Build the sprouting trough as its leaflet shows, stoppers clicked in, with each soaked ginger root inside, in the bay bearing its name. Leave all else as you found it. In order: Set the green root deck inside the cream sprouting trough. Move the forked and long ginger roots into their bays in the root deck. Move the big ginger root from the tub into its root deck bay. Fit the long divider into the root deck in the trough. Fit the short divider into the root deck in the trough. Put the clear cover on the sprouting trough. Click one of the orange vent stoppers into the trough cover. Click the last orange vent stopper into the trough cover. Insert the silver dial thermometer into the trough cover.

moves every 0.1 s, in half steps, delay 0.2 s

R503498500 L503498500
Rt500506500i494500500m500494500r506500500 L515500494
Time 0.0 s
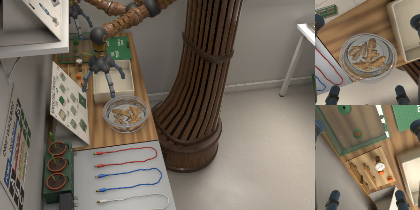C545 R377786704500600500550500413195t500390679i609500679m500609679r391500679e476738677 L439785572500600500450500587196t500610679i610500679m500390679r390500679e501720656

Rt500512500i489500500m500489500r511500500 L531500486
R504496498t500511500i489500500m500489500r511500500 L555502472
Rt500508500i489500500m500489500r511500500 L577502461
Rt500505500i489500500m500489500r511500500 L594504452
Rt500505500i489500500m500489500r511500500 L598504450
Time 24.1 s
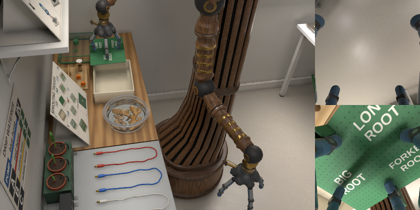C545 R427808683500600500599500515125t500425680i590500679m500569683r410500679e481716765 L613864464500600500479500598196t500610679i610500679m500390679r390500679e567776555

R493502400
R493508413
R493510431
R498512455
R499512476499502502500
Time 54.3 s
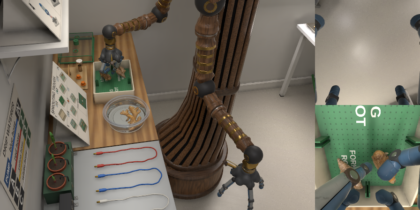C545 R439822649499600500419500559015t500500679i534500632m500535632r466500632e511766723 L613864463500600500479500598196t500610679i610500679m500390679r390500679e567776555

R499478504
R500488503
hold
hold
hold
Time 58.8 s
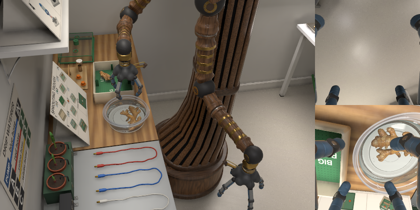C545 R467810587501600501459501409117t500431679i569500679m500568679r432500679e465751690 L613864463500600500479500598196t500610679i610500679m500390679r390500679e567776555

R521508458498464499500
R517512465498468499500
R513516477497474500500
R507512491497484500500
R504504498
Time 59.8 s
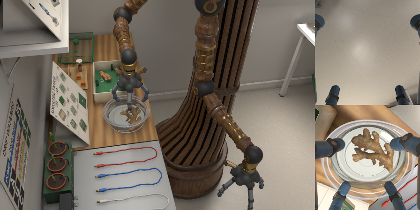C545 R472815573500600500500500400118t500431679i569500679m500568679r432500679e458745676 L613864463500600500479500598196t500610679i610500679m500390679r390500679e567776555

R470548476500490503500
R480556484
R492560494e509508489
R500558500497500500500
R502550504
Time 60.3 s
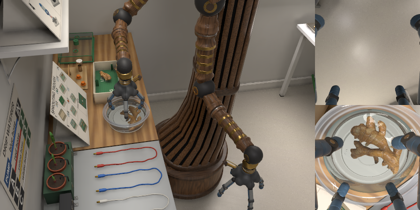C545 R466826568499600501507501400126t500428679i572500679m500573679r427500679e459745671 L613865463500600500479500598196t500610679i610500679m500390679r390500679e567776555

R502534504
R502520501
R502510501
hold
hold
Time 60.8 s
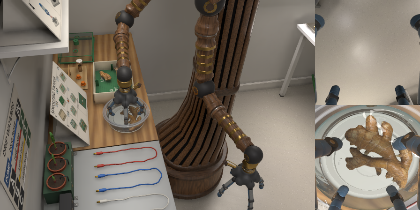C545 R466838567499600500507500400126t500428679i572500679m500573679r427500679e462748670 L613864463500600500479500598196t500610679i610500679m500390679r390500679e567776555

hold
R502500501
R502504501
R502508501
R502508501
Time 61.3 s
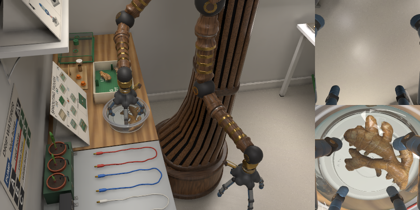C545 R466839567499600500507500400126t500428679i572500679m500573679r427500679e462748670 L613864463500600500479500598196t500610679i610500679m500390679r390500679e567776555

R500508503
R500508503
R500508503
R503508502
R503510502
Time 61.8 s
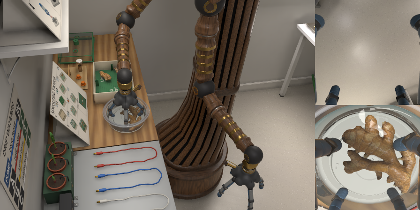C545 R466841567499600500507500400126t500428679i572500679m500573679r427500679e463748669 L613864463500600500479500598196t500610679i610500679m500390679r390500679e567776555

R502510501
R502506501
Ri500501501
R500506503
R502498501500500500500i500502501
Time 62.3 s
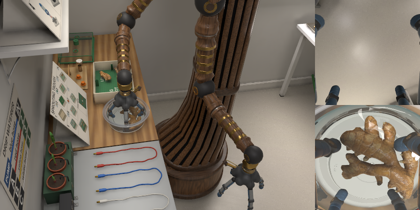C545 R466843567500600500507500400126t500428679i573499678m500573679r427500679e463749669 L613864463500600500479500598196t500610679i610500679m500390679r390500679e567776555

hold
R502500501
hold
hold
hold
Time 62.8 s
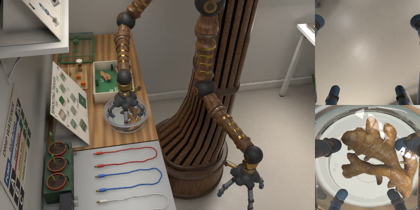C545 R466843567500600500507500400126t500427679i573501679m500573679r427500679e463749669 L613865463500600500479500598196t500610679i610500679m500390679r390500679e567776555

Rt500502500i498500500m500498500r502500500
Rt500508500i492499500m500492500r508500500
Rt500512500i488499500m500488500r512500500
R500500503t500512500i488500500m500488500r512500500
Rt500512500i501500500m500493500r512500500
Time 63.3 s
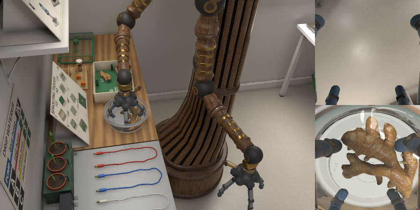C545 R466843567500600500507500400116t500433679i570500679m500569679r431500679e463749669 L613864463500600500479500598196t500610679i610500679m500390679r390500679e567776555

Rt500502499i496500499m501496499r503500499
Rt500507499i485500498m502486498r510500498
Rt500513497i475500496m501478496r517500496
Rt500515496i473499495m501478495r519500495
Rt500515496i473499494m502481495r515500496
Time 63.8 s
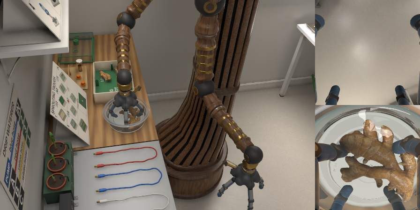C545 R466843567500600500507500400095t500442678i565501679m498557678r446500678e463749669 L613864463500600500479500598196t500610679i610500679m500390679r390500679e567776555

Rt500512498i474499494m503486497r511500498
Rr505500500
Rt500507499i478497495m504494499r500500501
Rt500505500i482496497m504498501r495500502
Rt500503501i485496498m504501502r493500503
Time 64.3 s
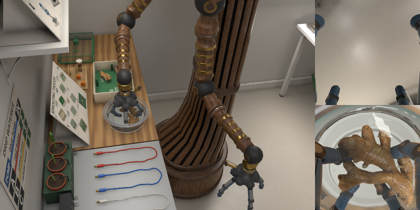C545 R466843567500600500507500400067t500454676i558504679m496541675r466500674e463749669 L613864463500600500479500598196t500610679i610500679m500390679r390500679e567776555

Rt500501501i488496498m504502502r492500503
Ri488496498m503502501r494500502
Rt500501500i489496498r495500501
Ri490496499m503503501r496500501
Ri491496499
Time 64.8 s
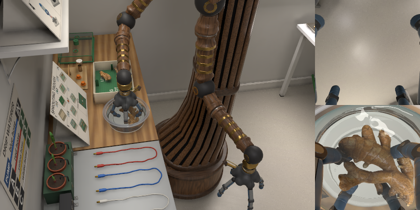C545 R466843567500600500507500400071t500453678i559504679m497544677r458500677e463749669 L613864463500600500479500598196t500610679i610500679m500390679r390500679e567776555

Rt500500501m503503501r498500501
Ri491496499r498500501
Rm502503501
hold
hold
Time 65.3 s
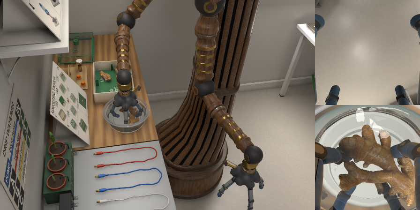C545 R466842567500600500507500400074t500452679i560504680m498546678r453500678e463749669 L613864463500600500479500598196t500610679i610500679m500390679r390500679e567776555

Rm502502500
hold
Ri491496499
hold
Rt500501500i490496499m502501500r501500500
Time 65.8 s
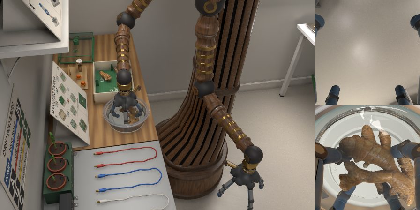C545 R466842567500600500507500400074t500452679i560504680m498546678r453500679e463749669 L613864463500600500479500598196t500610679i610500679m500390679r390500679e567776555

Rt500505499i485496498m502496499r505500499
Rt500508498i480496496m502492498r510500497
hold
Rt500506498i482496496m502495499r504500499
Rt500504499i484496497m502498500r499500501
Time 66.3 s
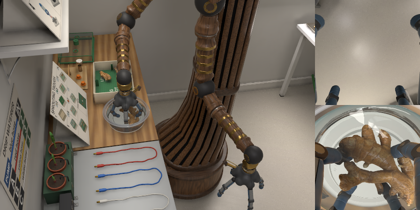C545 R466842567500600500507500400071t500454679i559504680m498544678r458500677e463749669 L613864463500600500479500598196t500610679i610500679m500390679r390500679e567776555

Rt500502500i486496498m502500501r496500502
Rt500501500i488496498m502501500r496500501
R500502503500500503500t500501500m502501500r496500501
Rt500501500i489496498m502502500
Rm502502501r497500501
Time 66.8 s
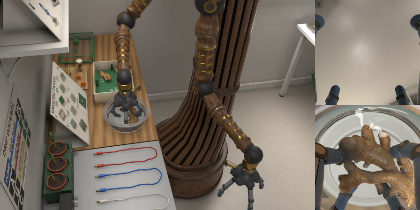C545 R466842567500600499507499400069t500455678i559504680m498543678r458500678e463749669 L613864463500600500479500598196t500610679i610500679m500390679r390500679e567776555

Rm502501500r499500500
Rt500505498i482496496m502494498r506500498
Rt500511497i474496494m502487496r514500496
Rt500514495i469496491m502483494r517500493
Rt500512496r512500495
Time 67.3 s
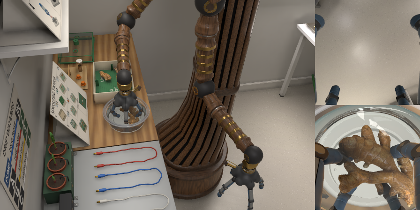C545 R466842567500600500507500400069t500455678i559504680m498543677r457500678e463749669 L613864463500600500479500598196t500610679i610500679m500390679r390500679e567776555

Rt500508498i474495492m502491497r507500498
Rt500501501i488498497m501500501r500500502
Rt500499503i501500503m500504504r496500504
Rt500498503i505500504m500506505r494500504
R502498501t500498502i504500503m500505503r495500503
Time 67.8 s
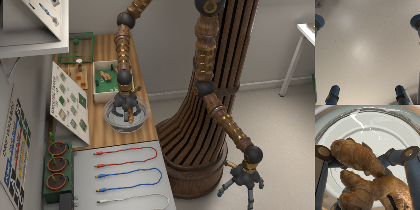C545 R466843567499600500507500400040t500468675i531500673m500528673r473500673e463749669 L613864463500600500479500598196t500610679i610500679m500390679r390500679e567776555

Rt500499501m500503502
Ri502500501m500502501r498500501
Rt500499501i502500501m500502501r498500501
Ri503500501m500502501r498500501
Rt500492502i508500502m500508502r491500502
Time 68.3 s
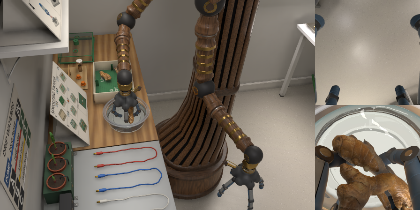C545 R466843567499600500507500400048t500466677i536500677m500534677r467500677e463749669 L613864463500600500479500598196t500610679i610500679m500390679r390500679e567776555

R499498502t500478502i521500502m500522502r477500502
R497498500t500469501i528500501m500531501r468500501
R496498502t500473499i526500500m500526500r474500500
R499498502t500484499i520500499m500518499
R499498502t500495499m500507499
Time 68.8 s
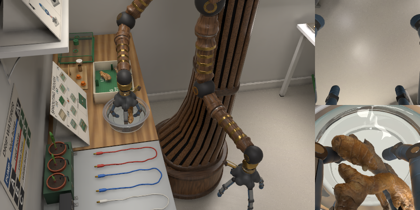C545 R465842567499600500507500400090t500444680i554500679m500553680r446500679e463749669 L613864463500600500479500598196t500610679i610500679m500390679r390500679e567776555

R497496500i502500500
R496494502r501500500
R496486502t500504500i493500500m500494500r507500500
R496476502t500508500i488500499m500488499r512500499
R494470501t500501500i499500500m500501500r497500500
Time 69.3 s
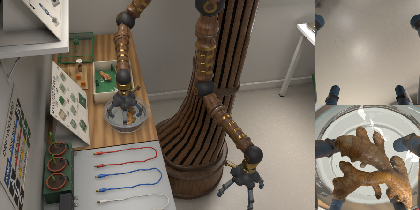C545 R464841567499600500507500400120t500430679i571500679m500569679r432500679e462748669 L613864463500600500479500598196t500610679i610500679m500390679r390500679e567776555

R494468501501500498500t500498500r493500500
R494470501t500496500
R496468502m500502500
R498462503
R498454503e485484503
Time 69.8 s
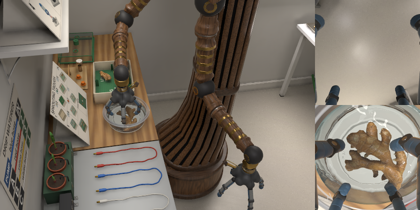C545 R463834567500600500507500400117t500432679i568500679m500569679r432500679e460746670 L613864463500600500479500598196t500610679i610500679m500390679r390500679e567776555

R499450504e482482504
R501448506e483484505
R511452509500500500500e489490507
R522456515e494496511
R532464520e499502514
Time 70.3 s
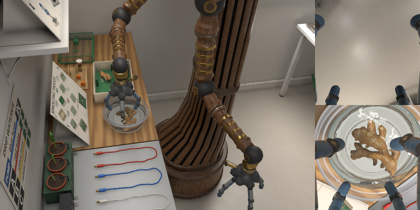C545 R462822567500600500507500400118t500431679i568500679m500569679r431500679e457743671 L613865463500600500479500598196t500610679i610500679m500390679r390500679e567776555

R539474525e502504514
R534482522
R524488514
R514494508
R505498504
